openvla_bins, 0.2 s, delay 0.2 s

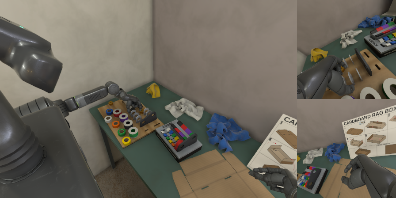R 369 253 532, -50 16 85, 85 -9 52, 3, tips 15 33 124, 16 60 125, 6 44 74, -10 40 66, -21 39 60. L -85 81 997, 16 90 40, -83 34 -44, 38, tips 15 -11 124, 15 -83 126, 6 -43 74, -10 -40 66, -21 -39 59. Base. Camera 741, -3 -80 -60

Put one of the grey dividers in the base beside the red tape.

128 128 128 128 128 128 9 128 128 128 128 128 128 128 128 128 128 128 128 128 128 128 128 128 128 128 128 128 101 128 128 128 128 128 128 128 128 128 128 128 128 128 128 128 128 128 128
